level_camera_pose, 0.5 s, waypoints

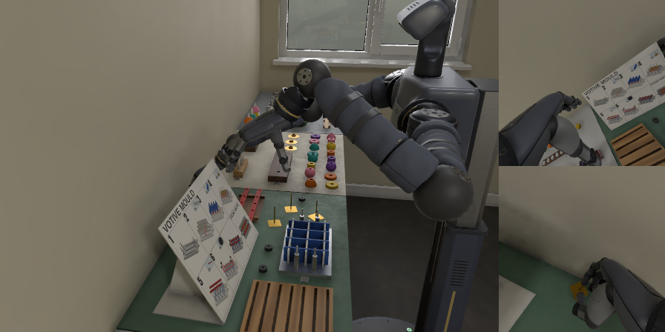R -167 739 1376, -6 96 -26, -98 -1 21, 6, tips 18 32 106, 18 62 108, 6 44 75, -10 40 66, -22 39 60. L 18 386 860, 0 100 0, 98 0 -17, 96, tips 15 12 123, 21 -106 124, 4 -106 125, -13 -107 122, -28 -104 102. Base. Camera 813, 0 41 91, 100 1 0
R458685594494596474402499521006t500500500i500500500m500500500r500500500l500500500 L505597465500600500598500483096t500500500i500500500m500500500r500500500l500500500 B500500500

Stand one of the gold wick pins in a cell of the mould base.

R454685598478595477425499566006t500499500
